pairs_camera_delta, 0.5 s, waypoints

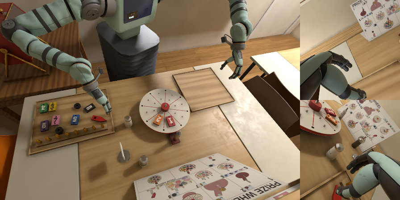R -214 34 681, -6 56 83, 64 65 -40, 43, tips 13 11 105, 18 67 105, 3 67 105. L 401 -144 743, -33 62 71, -41 -77 49, 58, tips 13 -4 105, 18 -75 105, 4 -75 105. Base. Camera 706, 7 -55 -83

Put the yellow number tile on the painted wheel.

R: position x=-188 y=-10 z=+34 rotation rx=-0.2 ry=+8.7 rz=+13.8 grip=-1 thumb thumb_x=+0 thumb_y=+0 thumb_z=+0 index index_x=+0 index_y=+1 index_z=+0 | L: position x=+0 y=+0 z=+0 rotation rx=+0.0 ry=+0.0 rz=-0.1 grip=+1 thumb thumb_x=+0 thumb_y=+0 thumb_z=+0 index index_x=+0 index_y=+0 index_z=+0 middle middle_x=+0 middle_y=+0 middle_z=+0 | base forward=+0 left=+0 turn_left=+0.0
